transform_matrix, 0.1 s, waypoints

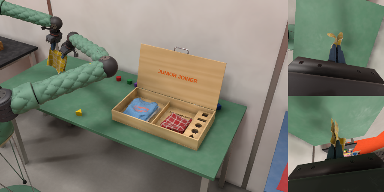R 764 59 236, -2 61 -79, -100 -3 0, 3. L 761 143 283, -1 34 -94, 100 3 0, 3. Base. Camera -533 -1412 1172, 70 43 -56, 52 -85 0
right matrix: 0.023 -1.000 -0.019 0.764 -0.794 -0.030 0.607 0.059 -0.607 0.001 -0.795 0.236; gripper: 0.003
left matrix: -0.027 1.000 -0.005 0.761 0.941 0.027 0.337 0.143 0.337 0.004 -0.942 0.283; gripper: 0.003
base: 0.000 0.000 0.000

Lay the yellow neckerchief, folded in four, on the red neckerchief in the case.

right matrix: 0.025 -1.000 -0.018 0.764 -0.861 -0.031 0.509 0.057 -0.509 0.003 -0.861 0.239
left matrix: -0.027 1.000 -0.004 0.761 0.974 0.027 0.224 0.145 0.224 0.002 -0.975 0.275; gripper: 0.004
